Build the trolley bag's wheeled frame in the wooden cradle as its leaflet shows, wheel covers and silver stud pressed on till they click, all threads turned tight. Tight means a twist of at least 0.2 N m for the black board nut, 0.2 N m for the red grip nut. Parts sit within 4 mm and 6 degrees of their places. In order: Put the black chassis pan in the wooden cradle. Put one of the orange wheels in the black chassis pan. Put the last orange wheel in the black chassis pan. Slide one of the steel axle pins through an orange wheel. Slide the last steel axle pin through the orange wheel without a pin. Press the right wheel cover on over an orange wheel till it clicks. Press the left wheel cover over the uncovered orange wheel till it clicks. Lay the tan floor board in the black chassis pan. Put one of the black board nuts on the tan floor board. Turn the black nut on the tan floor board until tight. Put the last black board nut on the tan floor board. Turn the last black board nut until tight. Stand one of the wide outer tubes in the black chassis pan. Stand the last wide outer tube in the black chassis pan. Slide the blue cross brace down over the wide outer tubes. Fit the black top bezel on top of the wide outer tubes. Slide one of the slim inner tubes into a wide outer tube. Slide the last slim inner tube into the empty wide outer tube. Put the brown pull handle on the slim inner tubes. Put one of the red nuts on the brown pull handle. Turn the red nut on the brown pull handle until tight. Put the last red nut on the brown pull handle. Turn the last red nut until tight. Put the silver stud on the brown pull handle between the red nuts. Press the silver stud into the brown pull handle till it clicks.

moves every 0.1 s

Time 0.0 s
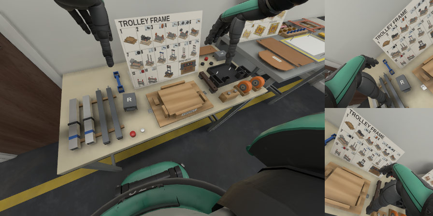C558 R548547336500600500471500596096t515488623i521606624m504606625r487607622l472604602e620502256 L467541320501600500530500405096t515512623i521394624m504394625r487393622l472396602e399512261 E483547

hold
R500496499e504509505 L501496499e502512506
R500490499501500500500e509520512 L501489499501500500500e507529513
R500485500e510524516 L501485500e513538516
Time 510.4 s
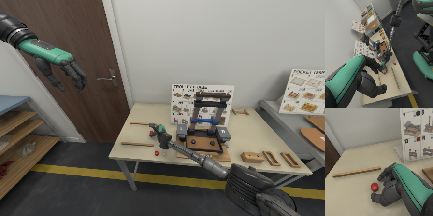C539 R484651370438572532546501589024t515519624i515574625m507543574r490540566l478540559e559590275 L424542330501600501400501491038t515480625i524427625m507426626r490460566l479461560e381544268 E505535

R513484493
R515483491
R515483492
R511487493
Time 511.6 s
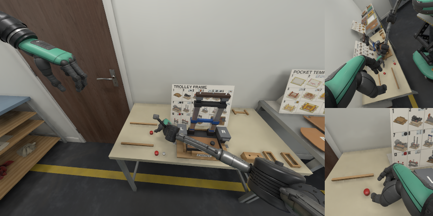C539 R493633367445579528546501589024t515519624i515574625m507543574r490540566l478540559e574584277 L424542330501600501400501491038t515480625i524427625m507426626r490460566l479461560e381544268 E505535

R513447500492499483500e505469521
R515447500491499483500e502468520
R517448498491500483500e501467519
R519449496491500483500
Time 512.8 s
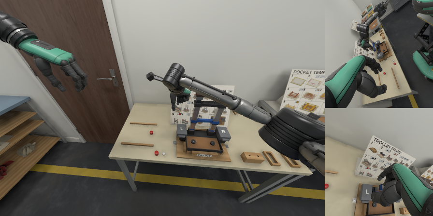C539 R517585359500600499545501589024t515519624i515574625m507543574r490540566l478540559e577553292 L424542330501600501400501491038t515480625i524427625m507426626r490460566l479461560e381544268 E505535

hold
hold
B501503500
B503514500
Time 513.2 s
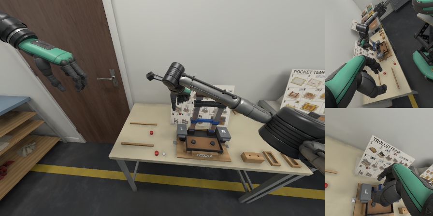C539 R517585359500600499545501589024t515519624i515574625m507543574r490540566l478540559e577553292 L424542330500600501400501491038t515480625i524427625m507426626r490460566l479461560e381544268 E505535

B507528500
B510542499
B512551499
B513557500
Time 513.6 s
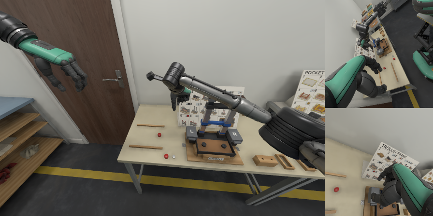C539 R518585359500600499545501589024t515519624i515574625m507543574r490540566l478540559e580553291 L425542330501600501400501491038t515480625i524427625m507426626r490460566l479461560e384544267 E505535

B513556500
B512551500
B510541499
B507527500
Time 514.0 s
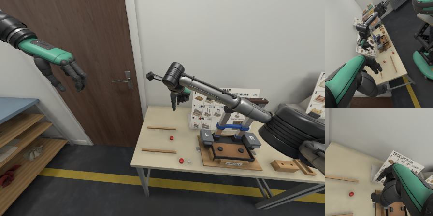C539 R518585359501600498545501589024t515519624i515574625m507543574r490540566l478540559e580553291 L425542330501600501400501491038t515480625i524427625m507426626r490460566l479461560e384544267 E505535

B503512500
hold
hold
hold
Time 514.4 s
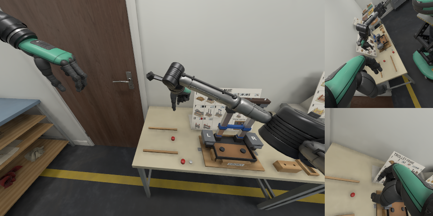C539 R517585359500600499545501589024t515519624i515574625m507543574r490540566l478540559e576553292 L424542330500600501400501491038t515480625i524427625m507426626r490460566l479461560e380544268 E505535

hold
hold
hold
hold
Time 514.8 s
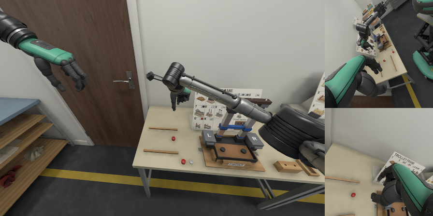C539 R518585359501600498545501589024t515519624i515574625m507543574r490540566l478540559e578553291 L425542330501600501400501491038t515480625i524427625m507426626r490460566l479461560e382544268 E505535

hold
hold
hold
Rt500499500i500502500m500500501
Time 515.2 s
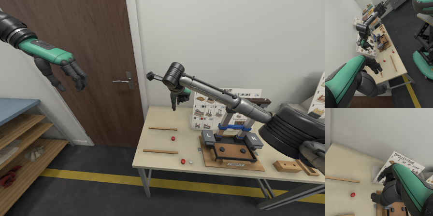C539 R518585359500600499545501589025t515519624i515574625m507543574r490540566l478540559e577553292 L425542330501600501400501491038t515480625i524427625m507426626r490460566l479461560e381544268 E505535

Rt500492502i502511502m499502514
Rt500480501i504521501m498517537
Rt500474499i506522500m499541546
Rt500478497i506518497m501552533
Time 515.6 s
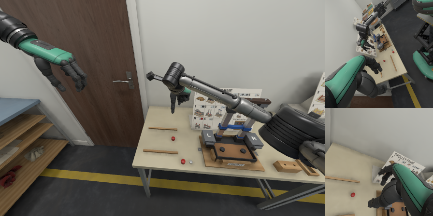C539 R518585359500600499545501589073t515496625i520598626m505571620r490540566l478540559e577553292 L424542330501600501400501491038t515480625i524427625m507426626r490460566l479461560e381544268 E505535

Ri505511497m502540512
Rm501525501
hold
Rt500499500m500506500
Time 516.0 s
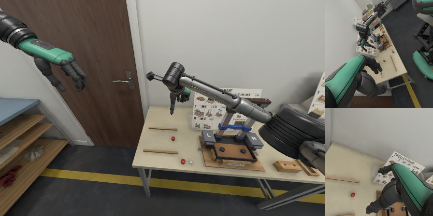C539 R518585359500600499545501589096t515488623i524602626m506605625r490540566l478540559e577553292 L424542330501600501400501491038t515480625i524427625m507426626r490460566l479461560e381544268 E505535

hold
Rt500504501i500501499m500498500
R500509500500498500500t500512502i500496500m500492500
R500522500500495500500t500512501i500491499m500488500
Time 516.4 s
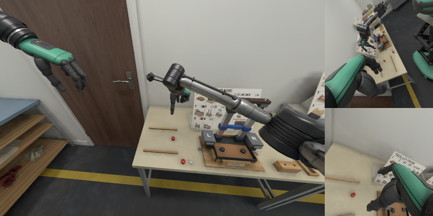C539 R518587359501600499544501590088t515496625i523596627m506600625r490540566l478540559e578553292 L425542330501600501400501491038t515480625i524427625m507426626r490460566l479461560e381544268 E505535

R500537499500492500500t500512500m500488500
R500545499500490500500t500510500i500496498m500488500
R501550499500490500500t500512500i500494499m500488500
R501552499500489500500t500513500i500489500m500488500e509518490
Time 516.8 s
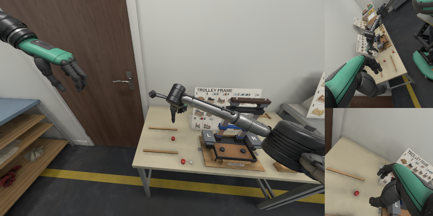C539 R518605359501600498532501595061t515510625i523588625m506584625r490540566l478540559e580561288 L424542330501600501400501491038t515480625i524427625m507426626r490460566l479461560e381544268 E505535

R501552499500489500500t500511500i500488500m500488500e508517490
R500552499500489501500t500508500i500488500m500495500e506517491
R500551500500489501500t500502500i500495500m500495500e504517491
R501549500500490500500t500502500i500496500m500497500
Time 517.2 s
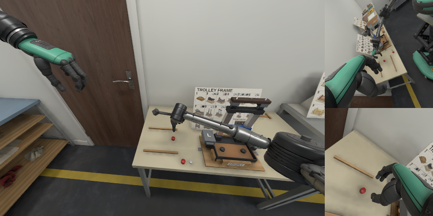C539 R518626359501600498516502599041t515519625i523575625m506575625r490540566l478540559e583568285 L424542330501600501400501491038t515480625i524427625m507426626r490460566l479461560e381544268 E505535

R501540500501491500500t500502500i500499500
R500531499501493501500t500499500
R500518500t500500499i500499500
R500508499500499500500
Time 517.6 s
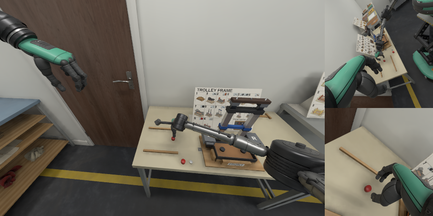C539 R518637359501600499509501600039t515520624i523574625m506574625r490540566l478540559e583572282 L424542330501600501400501491038t515480625i524427625m507426626r490460566l479461560e381544268 E505535

Rt500501500
hold
hold
R499513501
R499526501
